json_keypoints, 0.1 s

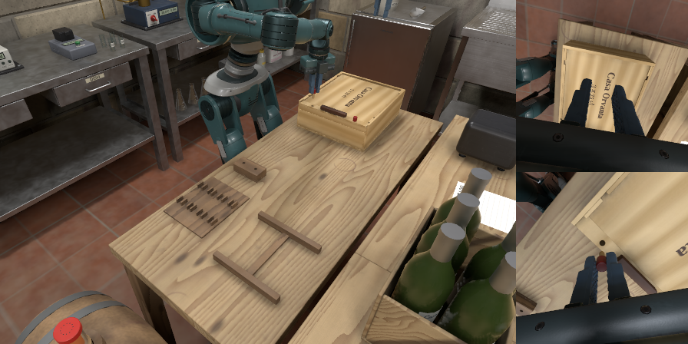R 310 15 972, 0 0 -100, 49 87 0, 13. L 358 360 1166, -1 0 -100, 100 -1 -1, 26. Base. Camera 891 -1002 1537, -49 60 -63, 77 64 0
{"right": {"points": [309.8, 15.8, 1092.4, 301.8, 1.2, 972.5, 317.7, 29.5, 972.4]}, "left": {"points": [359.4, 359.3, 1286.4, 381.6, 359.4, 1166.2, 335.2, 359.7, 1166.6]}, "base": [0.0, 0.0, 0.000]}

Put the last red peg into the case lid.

{"right": {"points": [309.9, 15.2, 1080.4, 304.8, 6.6, 960.4, 314.7, 24.0, 960.4]}, "left": {"points": [359.5, 359.3, 1286.5, 381.7, 359.1, 1166.3, 335.3, 359.5, 1166.7]}}
